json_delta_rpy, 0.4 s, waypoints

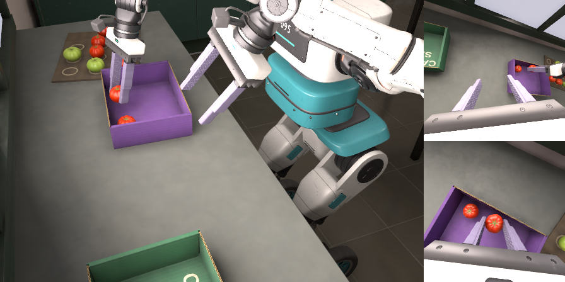R 586 -112 69, 26 6 -96, 24 -97 0, 49. L 482 222 224, 46 -32 -83, 10 -91 41, 75. Base. Camera 714 852 673, -30 -71 -63, -92 39 0

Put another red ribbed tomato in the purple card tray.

{"right": {"position": {"x": -0.1, "y": 1.3, "z": -41.8}, "rotation": {"roll": -0.1, "pitch": -0.4, "yaw": 0.0}, "grip": 0.47}, "left": {"position": {"x": -0.1, "y": 0.1, "z": 0.0}}}
